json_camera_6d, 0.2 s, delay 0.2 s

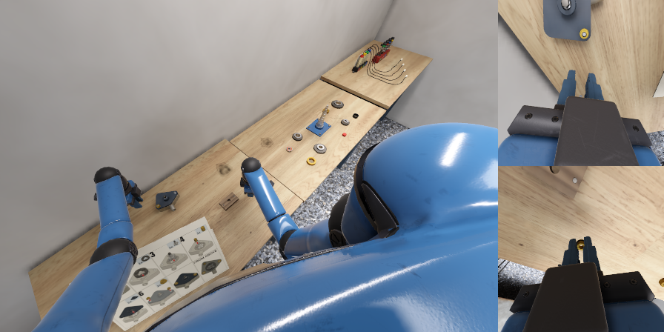R 8 131 913, 0 57 82, 12 -81 57, 12. L -502 168 851, 0 57 82, 19 80 -56, 20. Base. Head -28 55. Camera 910, 0 -57 -82
{"right": {"position": [0.008, 0.131, 0.913], "rotation": [-0.993, -0.095, 0.070, 0.118, -0.814, 0.568], "gripper": 0.012}, "left": {"position": [-0.502, 0.168, 0.851], "rotation": [0.982, -0.154, 0.107, 0.187, 0.805, -0.563], "gripper": 0.020}, "base": [0.000, 0.000, 0.000], "head": [-0.488, 0.959]}

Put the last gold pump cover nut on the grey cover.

{"right": {"position": [0.008, 0.131, 0.913], "rotation": [-0.993, -0.095, 0.070, 0.118, -0.814, 0.569], "gripper": 0.000}, "left": {"position": [-0.502, 0.168, 0.851], "rotation": [0.982, -0.154, 0.107, 0.187, 0.805, -0.564], "gripper": 0.020}, "base": [0.018, 0.001, 0.095], "head": [-0.486, 0.959]}
